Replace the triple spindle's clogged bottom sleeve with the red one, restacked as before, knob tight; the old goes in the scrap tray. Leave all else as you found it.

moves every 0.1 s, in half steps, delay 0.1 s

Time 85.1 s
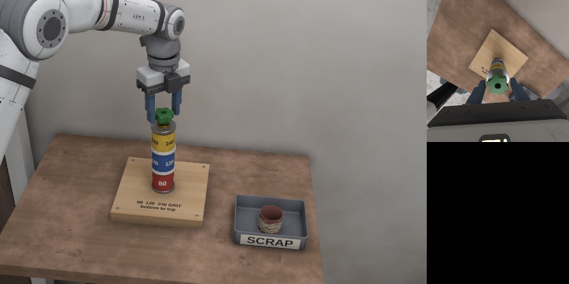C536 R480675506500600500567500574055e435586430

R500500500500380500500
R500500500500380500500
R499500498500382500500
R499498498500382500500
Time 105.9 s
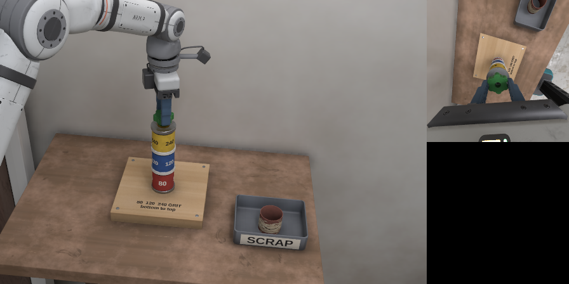C536 R480676505500600500522500402042e435586430

R500498500500610500500
R500498500500612500500
R500498500500612500500
R500498500500612500500
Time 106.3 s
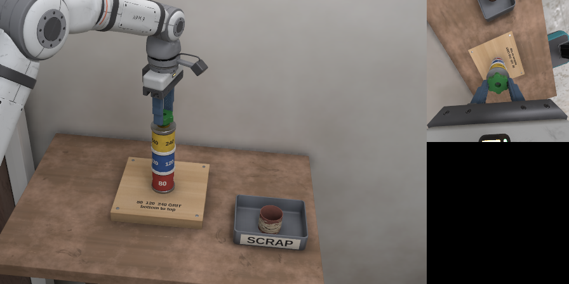C536 R480676505500600500444500417042e435586430

R500498500500612500500
R500498500500612500500
R500498500500612500500
R499498498500612500500
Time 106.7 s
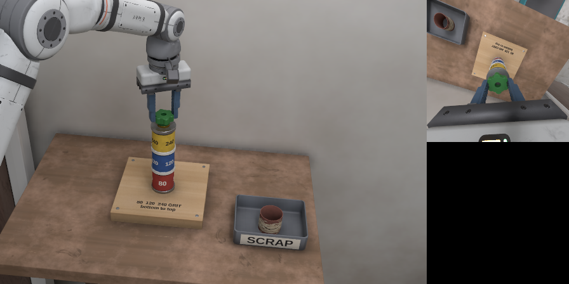C536 R480676506500600500400500497042e435586430

R499498498500612500500
R499498498500612500500
R499498498500612500500
R499498498500612500500
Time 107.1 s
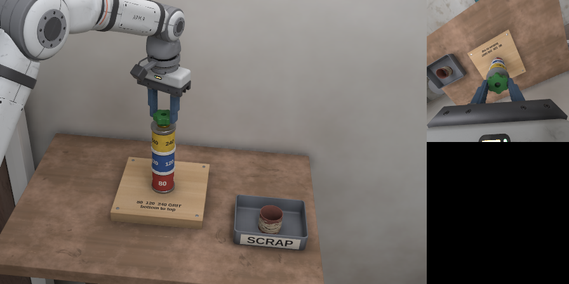C536 R480676506500600500423500564042e435586430

R499498498500612500500
R499498498501608502500
R497498500501594502500
R497498500500576500500
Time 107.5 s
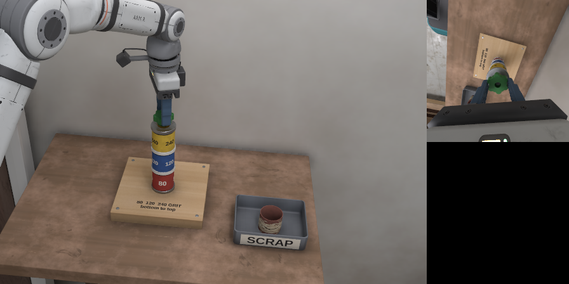C536 R480676505500600500493500600042e435586430

R498498501500564500500
R498498501500560500500
R498498501500558500500
R498498501500556500500
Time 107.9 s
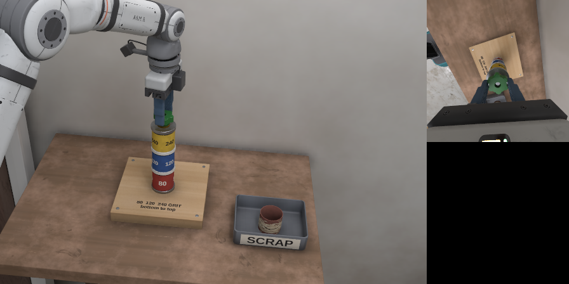C536 R480676505500600500540500592042e435586430

R498498501500556500500
R498498501500556500500
R498498501500542500500
R498498501500528500500
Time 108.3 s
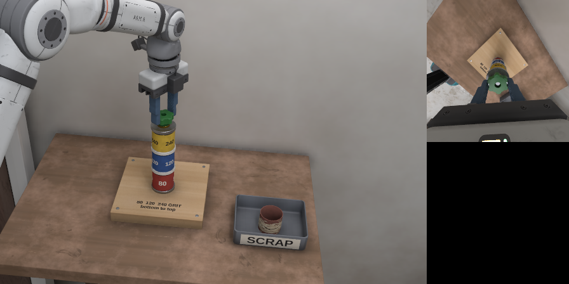C536 R480676505500600499572500570042e435586430

R498498501502522499500
R500500500500500500500
hold
hold
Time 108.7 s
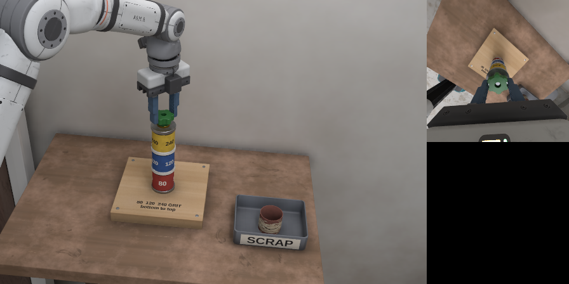C536 R480676505500600499577500564042e435586430

R500500500500496500500
hold
R500500500500496500518
hold
hold
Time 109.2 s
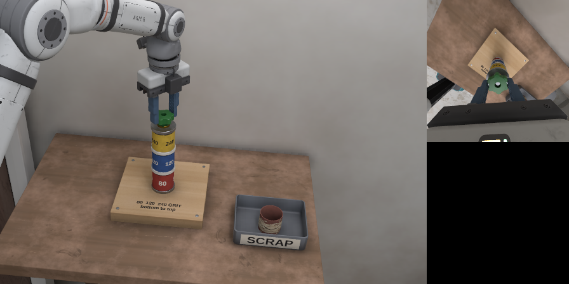C536 R480676505500600499576500565043e435586430

hold
hold
hold
R500498500500500500520
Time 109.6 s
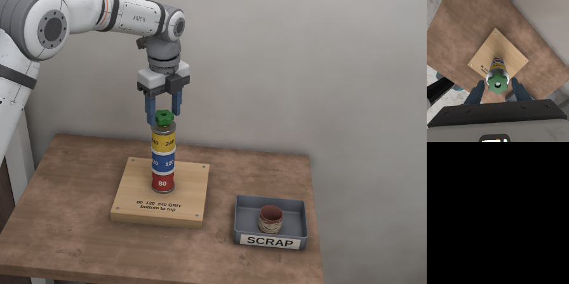C536 R480676505500600499576500565060e435586430

R499480498
R498456497
R492436486
R484426472
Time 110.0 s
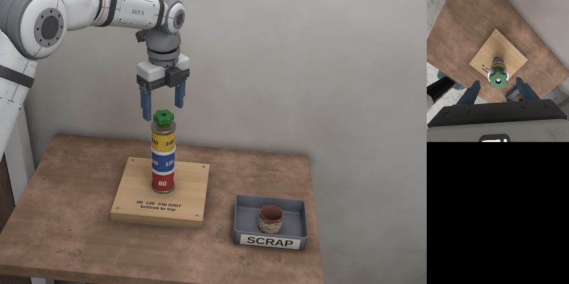C536 R480668504500600499576500565080e433584428

R482436469
R486452473
R492476486
R496490495
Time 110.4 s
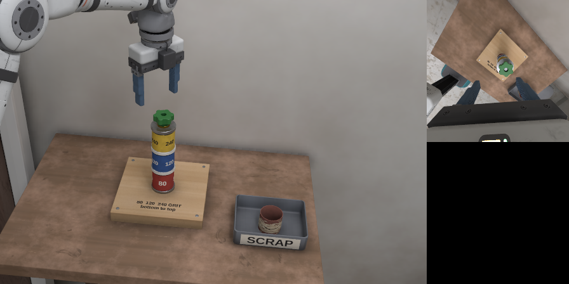C536 R477657499500600500576500565080e429579421

hold
hold
hold
hold
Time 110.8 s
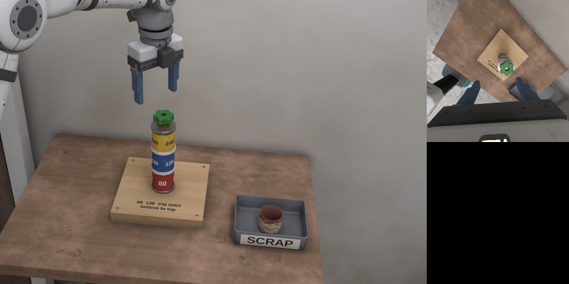C536 R476657499500600499576500565080e429579421

hold
hold
hold
hold
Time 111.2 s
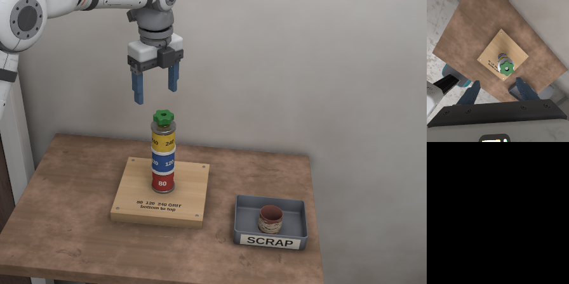C536 R476657499500600499576500565080e429579421

hold
hold
hold
hold
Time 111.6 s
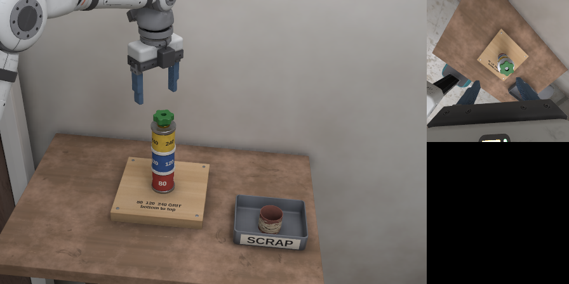C536 R476657499500600499576500565080e429579421

done
